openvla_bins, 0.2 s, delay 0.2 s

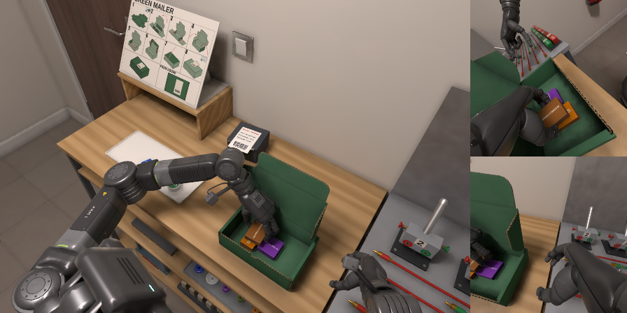R 252 276 764, -39 37 84, 67 -51 54, 52, tips 15 13 124, 24 81 125, 6 80 125, -10 40 66, -21 39 60. L 62 207 932, 0 68 73, -80 -44 41, 44, tips 15 -24 124, 24 -85 125, 6 -83 125, -10 -43 56, -22 -42 51. Base. Camera 1686, 0 -69 -73

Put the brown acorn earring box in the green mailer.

128 128 128 128 128 128 140 128 128 128 128 128 128 128 128 128 128 128 128 128 128 128 128 128 128 128 128 128 79 128 128 128 128 128 128 128 128 128 128 128 128 128 128 128 128 128 128
